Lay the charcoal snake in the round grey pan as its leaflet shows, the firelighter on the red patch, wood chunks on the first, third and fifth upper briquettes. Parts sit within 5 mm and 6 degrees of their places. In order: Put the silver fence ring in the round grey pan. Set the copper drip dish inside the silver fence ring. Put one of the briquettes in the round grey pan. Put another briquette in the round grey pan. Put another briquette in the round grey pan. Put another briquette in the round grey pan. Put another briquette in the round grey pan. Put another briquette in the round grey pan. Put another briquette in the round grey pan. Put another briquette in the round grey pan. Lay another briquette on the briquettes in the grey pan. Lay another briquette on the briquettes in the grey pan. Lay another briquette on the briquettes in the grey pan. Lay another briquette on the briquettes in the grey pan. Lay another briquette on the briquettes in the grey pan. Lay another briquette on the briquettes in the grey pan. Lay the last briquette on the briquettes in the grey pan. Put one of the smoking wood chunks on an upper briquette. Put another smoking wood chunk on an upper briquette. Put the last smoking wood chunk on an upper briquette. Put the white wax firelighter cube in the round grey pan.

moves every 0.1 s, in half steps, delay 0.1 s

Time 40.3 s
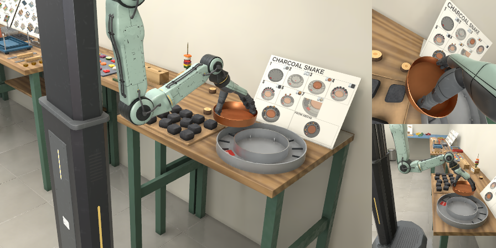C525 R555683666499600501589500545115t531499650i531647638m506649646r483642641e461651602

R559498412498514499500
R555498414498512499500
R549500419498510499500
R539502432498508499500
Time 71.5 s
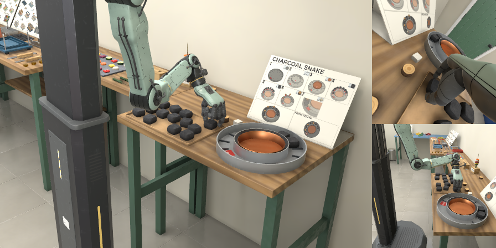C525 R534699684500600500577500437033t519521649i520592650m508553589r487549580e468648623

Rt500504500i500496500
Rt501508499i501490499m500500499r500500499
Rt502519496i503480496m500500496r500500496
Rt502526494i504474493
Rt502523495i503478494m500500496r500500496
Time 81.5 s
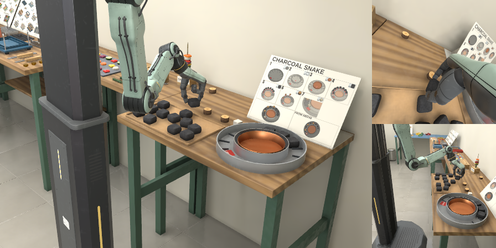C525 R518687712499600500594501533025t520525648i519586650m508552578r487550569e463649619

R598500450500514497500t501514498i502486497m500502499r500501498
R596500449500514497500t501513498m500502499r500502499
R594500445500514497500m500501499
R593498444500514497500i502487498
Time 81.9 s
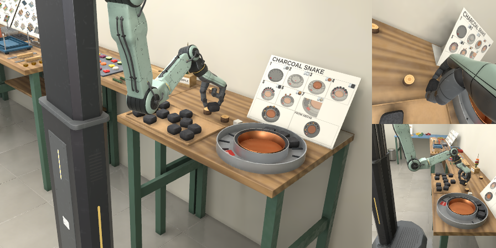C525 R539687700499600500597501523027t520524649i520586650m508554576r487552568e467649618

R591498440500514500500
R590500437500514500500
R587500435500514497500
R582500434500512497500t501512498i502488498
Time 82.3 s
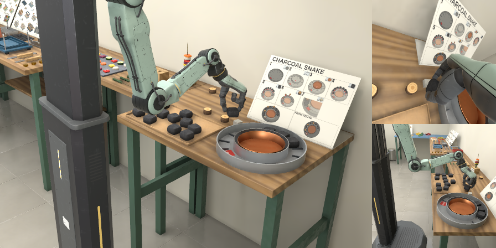C525 R560686686499600500599501513027t520524649i520586650m508554576r487552568e473648617

R577502435500510497500i501489498
R564504442500508497500t501511498i501490498
R550508455498506499500t501510498
R531514471498504499500
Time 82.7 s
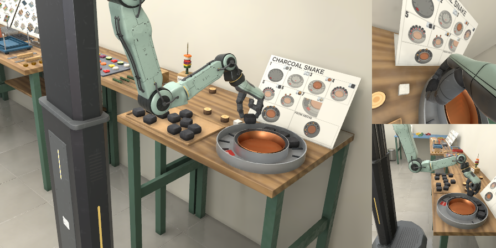C525 R573687675499600500600501507027t520524649i520586650m508554576r487552568e477648616

R516516485t501511498
R505510494t501513498i502488498
Rt501514498i502487498
R500500500i502487497
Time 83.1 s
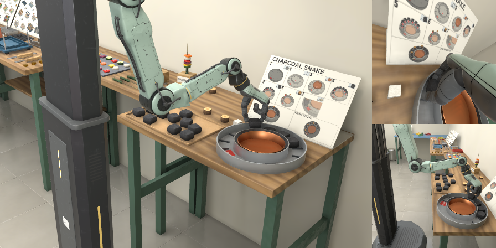C525 R576690671500600500600500506027t520524648i520586650m508554576r487552568e478648615

hold
Rt500513498i501488497
hold
R498506499t501516497i502486497
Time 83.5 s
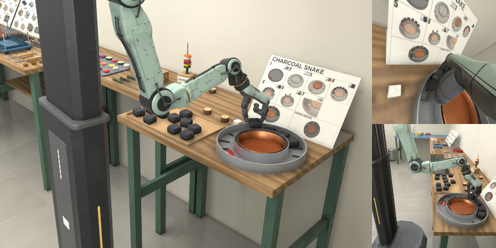C525 R576690671500600500600500506027t519524649i520586650m508554576r487552568e478648615

R497520498501502498500t501517497i502485497
R498530496i502484497
R500530497
R500526500
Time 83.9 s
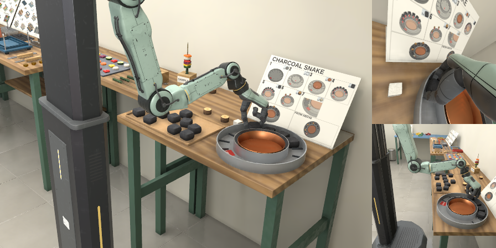C525 R576695671500600500600500506027t519525649i519586650m508554576r487552568e477648614

R500518500t501516497
R500510500t501515497i502485497
Ri502486497
Rt501514497
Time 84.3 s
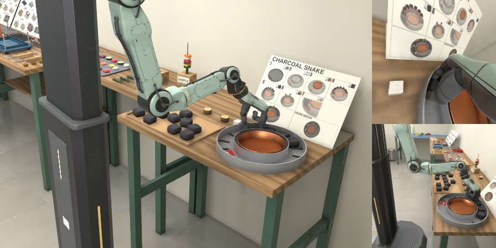C525 R576698671500600500600500505027t519524649i519586650m508554576r487552568e477648614

R500500500
hold
Rt501507499i501493499
Rt500501500i500501500
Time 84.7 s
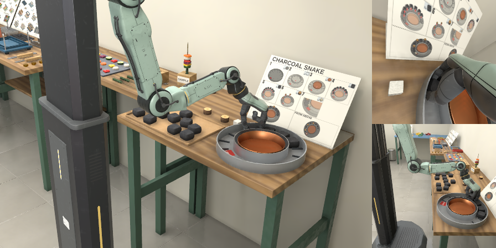C525 R576698671500600500600500505027t519524648i519586650m508554576r487552568e477648614

Rt500499500
hold
Rt500499500i500501500
Rt500499500
R500490500t500499500i500501500
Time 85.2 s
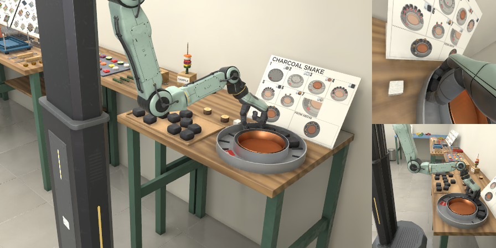C525 R576698671500600500600500505030t519522648i519588650m508554576r487552568e477648614

R498474499
R493462503i500501500m500499503r500499502
R484458505m500499507r500497507
R463460513500494500500m500500507r500497508
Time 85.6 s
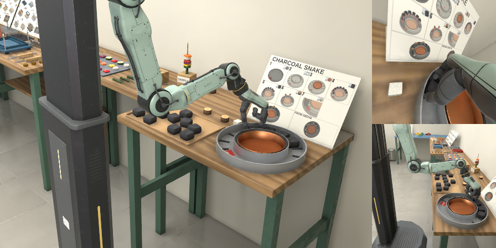C525 R575692671501600500600499505031t519522648i519589650m508553577r487552569e476648614

R439468523499490502500t500501500m500500507r500498508
R419478530499486502500m500500506r500499505
R407488536500482500500m500499506
R399496538500480500500m500500503r500500502
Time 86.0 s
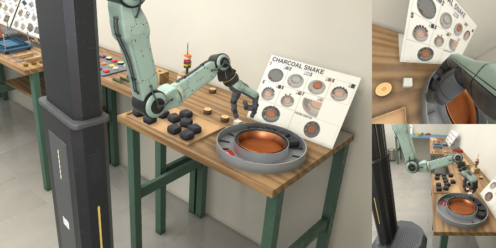C525 R560686677501600500599499514030t519522648i519590650m508553587r487548578e468650610

R396500538499478502500m500500502
R397502539500474503500
R397502539500474503500
R396502538500474503500
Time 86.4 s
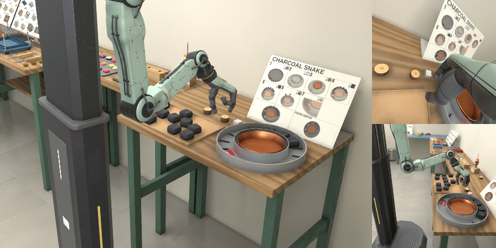C525 R538685685501600500595499531030t519523648i519590650m508553589r487549580e459651604

R396502538500474503500
R397502539500474503500
R397502539500474503500
R397502539500474503500
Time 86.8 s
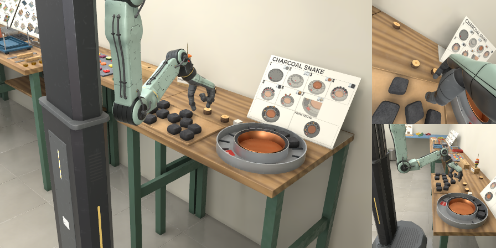C525 R515685694501600500587499549030t519523648i519590650m508553589r487549580e456652599

R396502541500474503500
R397502539500476503500
R400502536500480503500
R409506533500484503500
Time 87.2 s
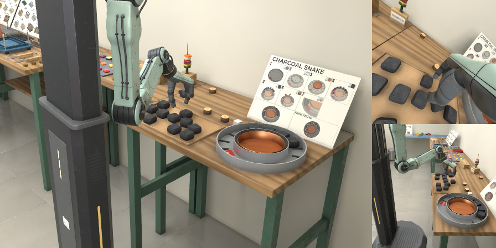C525 R495685701501600500578499562030t519523648i519590650m508553589r487549580e455652598

R426510528500486503500
R448514521500490503500
R468516514
R485514507500498503500
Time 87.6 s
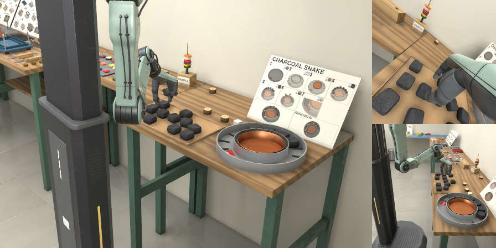C525 R479687707501600500572499570030t519523648i519590650m508553589r487549580e455652600

hold
R498502499
hold
hold
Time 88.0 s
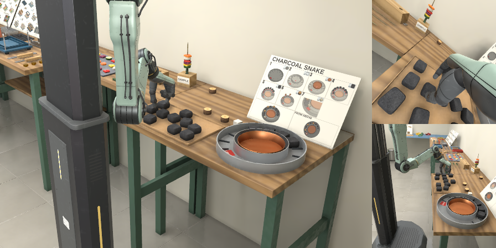C525 R477689708500600500571500570030t519523648i519590650m508553589r487549580e455652600

R499516502t500497500i500503500
R499532502
R500536500i500502500
R500534500
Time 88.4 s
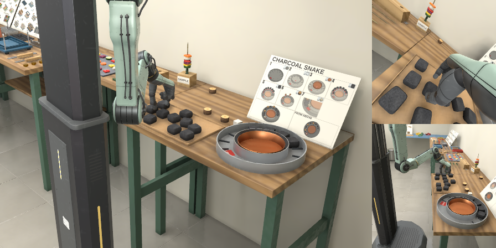C525 R477694708500600500571500570033t519520648i519592650m508553589r487549580e455652599

R500526500
R498516499503498500500
R500508497
R501504498500500500500
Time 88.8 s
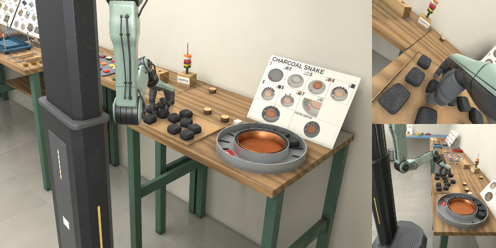C525 R477698708500600500571500571034t519520648i519593650m508553589r487549580e455652598

R500500500
hold
Rt500502500i500498500
Rt500506500i500495500
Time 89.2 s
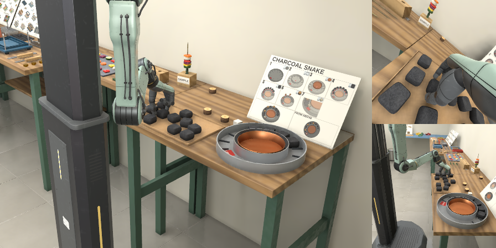C525 R477699708500600500571500571034t519520648i519593650m508553589r487549580e455652598

Ri500495500
Ri500495500
Rt500499500i500498500
Rt501510498i502489498m500500498r500500498
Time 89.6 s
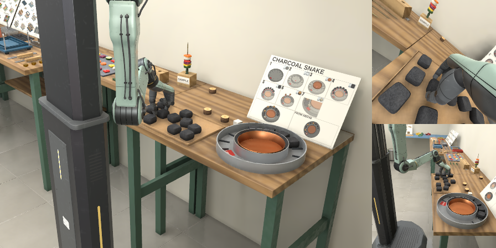C525 R477699708500600500571500571028t519524649i519588650m508553589r487549580e455652598

Rt502521495i503479495m500499496r500500496
Rt502527493i504474493
R500498500t502525494m500500496r500500496
R503484500t502525494m500500496r500500497
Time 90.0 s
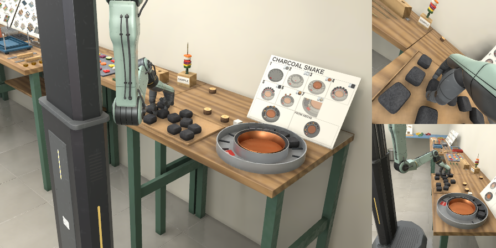C525 R477699708500600500571500571024t520526648i520586650m508552586r487549576e455652598

R507468497t502524495i503476494m500500496r500500497
R520454490500502500500t502523495i503478495m500500496r500501497
R536446481t502521495i503480495m500500496r500501497
R557452472500504500500t502519496i503482496m500500496r500501497
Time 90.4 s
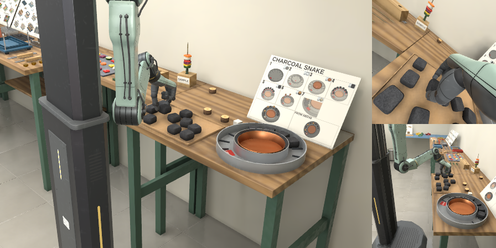C525 R480691707500600501571499570025t519526648i520586650m508552581r487549572e455652598

R574464462500506500500t502517497i502483497r500501497
R586478456498508499500t501516497i501484497m500501498
R593490454498510499500i501485497r500501498
R596498453500510500500t501514497i501486497m500502499r500501499
